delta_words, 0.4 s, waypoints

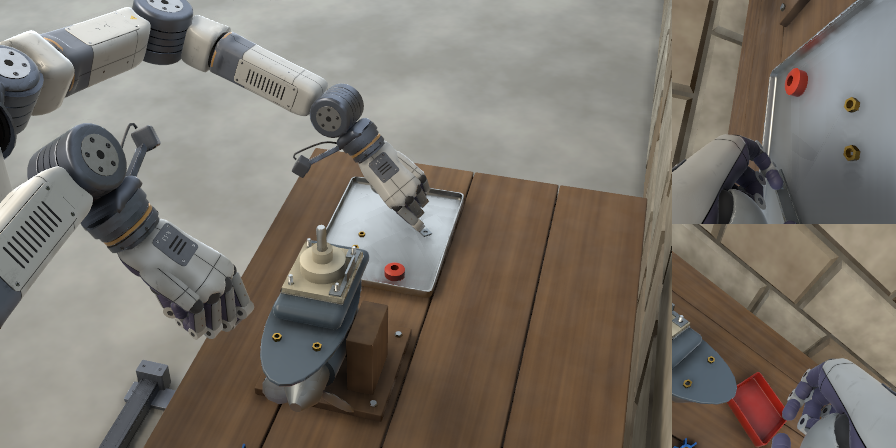R -157 724 743, -1 100 0, 95 1 -30, 5, tips 17 33 106, 18 61 108, 6 44 74, -10 40 66, -21 39 60. L 100 999 1271, 43 88 22, -46 0 89, 19, tips 17 -23 107, 18 -69 108, 7 -45 63, -10 -43 56, -22 -42 51. Base. Camera 1012, -2 62 78, 100 3 0

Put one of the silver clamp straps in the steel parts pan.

R close 1t500500501i501500500m500500500r500500499l500500500 L right 0 open 7t500505501i500495500m500500500r500500500l501501501 B500500500
